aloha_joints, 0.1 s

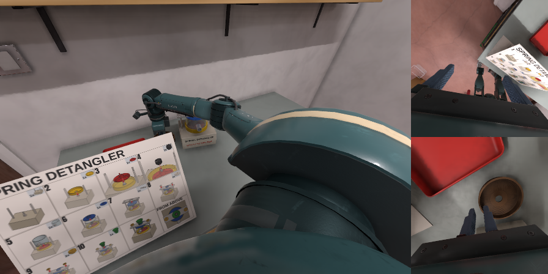R joints 65 39 -65 55 -110 87 -39, 578 -361 60, -1 1 -100, 79 -62 -1, 19. L joints 132 42 -113 89 -60 97 -137, 464 230 390, 0 0 -100, 0 -100 0, 110. Torso joints 457. Base. Head -51 41. Camera 82 -65 552, 47 -58 -66, -78 -63 0
[2.304, 0.726, -1.969, 1.559, -1.043, 1.698, -2.383, 1.00, 1.143, 0.676, -1.133, 0.955, -1.923, 1.512, -0.687, 0.17, 0.457, 0.000, 0.000, 0.000, -0.893, 0.723]

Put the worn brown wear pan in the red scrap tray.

[2.304, 0.726, -1.969, 1.559, -1.043, 1.699, -2.384, 1.00, 1.139, 0.671, -1.135, 0.945, -1.924, 1.504, -0.693, 0.17, 0.457, 0.000, 0.000, 0.000, -0.890, 0.722]
